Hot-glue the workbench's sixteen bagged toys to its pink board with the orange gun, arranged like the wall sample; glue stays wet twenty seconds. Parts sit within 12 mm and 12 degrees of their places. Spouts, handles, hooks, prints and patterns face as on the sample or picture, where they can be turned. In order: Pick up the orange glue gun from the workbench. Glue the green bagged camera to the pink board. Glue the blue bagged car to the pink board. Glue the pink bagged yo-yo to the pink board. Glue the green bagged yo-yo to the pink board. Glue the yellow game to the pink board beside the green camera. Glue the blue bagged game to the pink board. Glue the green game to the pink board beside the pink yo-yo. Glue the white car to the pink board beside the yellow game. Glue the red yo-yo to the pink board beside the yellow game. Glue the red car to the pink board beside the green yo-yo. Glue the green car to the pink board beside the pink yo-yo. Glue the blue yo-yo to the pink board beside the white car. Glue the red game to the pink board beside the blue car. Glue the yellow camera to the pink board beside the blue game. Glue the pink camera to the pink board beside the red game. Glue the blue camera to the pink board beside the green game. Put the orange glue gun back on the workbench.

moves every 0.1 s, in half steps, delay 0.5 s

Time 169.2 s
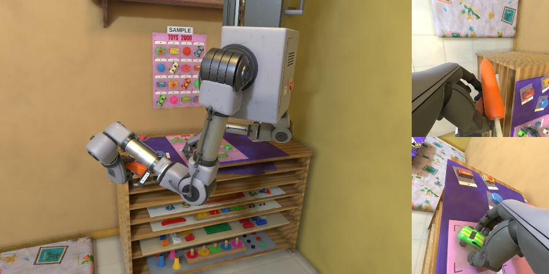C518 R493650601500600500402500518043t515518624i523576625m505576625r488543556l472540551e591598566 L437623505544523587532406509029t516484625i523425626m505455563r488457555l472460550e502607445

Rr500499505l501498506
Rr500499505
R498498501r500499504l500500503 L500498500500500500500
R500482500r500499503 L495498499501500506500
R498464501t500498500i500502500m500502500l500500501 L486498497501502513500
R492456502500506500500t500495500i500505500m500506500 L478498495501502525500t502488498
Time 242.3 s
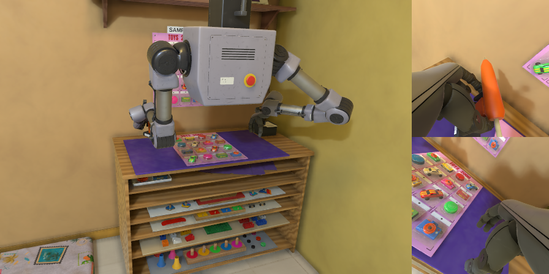C518 R579622626500600499466501594063t515508624i524585625m505586625r489540566l473537559e646570542 L433624664558547567581476446029t515484625i523426626m505455563r488457556l472460550e466604549

B508483418
B508482418
B508482419
B509482419
B509483420
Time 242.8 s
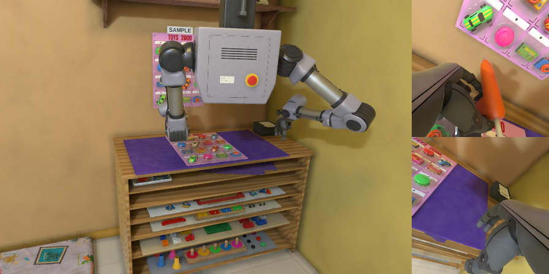C518 R611622614500600499492501600063t515508624i524585625m505586625r489540566l473537559e652570514 L481624690574547549563476426029t515484625i523426626m505455563r488457556l472460550e482604571

B508484422
B508484423
B507484428
B507485432
B507487438
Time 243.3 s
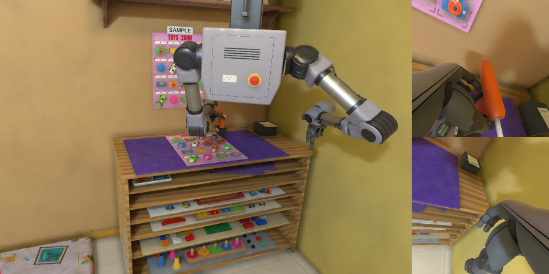C518 R642622590499600500523501597063t515508624i524585625m505586625r489540566l473537559e650570483 L541624702585547524538476410029t516484625i523426626m505455563r488457556l472460550e505604588

B506488445
Lt501486498 B505489451
B505491458
B504493465
B503494471
